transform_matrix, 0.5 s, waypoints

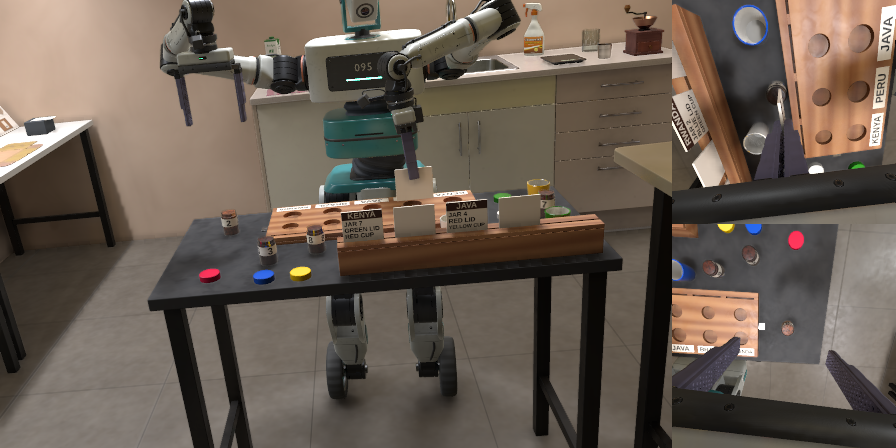R 401 -360 320, 0 0 -100, 0 -100 0, 128. L 460 121 162, -1 11 -99, -100 -8 0, 3. Base. Camera 1987 126 642, -92 -12 -36, -9 99 -10
right matrix: 1.000 0.000 0.001 0.401 0.000 -1.000 0.000 -0.360 0.001 0.000 -1.000 0.320; gripper: 0.128
left matrix: 0.084 -0.996 -0.012 0.460 -0.990 -0.084 0.114 0.121 -0.115 0.002 -0.993 0.162; gripper: 0.003
base: 0.000 0.000 0.000

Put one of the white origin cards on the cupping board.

right matrix: 1.000 0.000 0.000 0.401 0.000 -1.000 0.001 -0.360 0.000 -0.001 -1.000 0.320
left matrix: 0.084 -0.996 -0.012 0.444 -0.991 -0.084 0.108 -0.066 -0.109 0.003 -0.994 0.122; gripper: 0.000
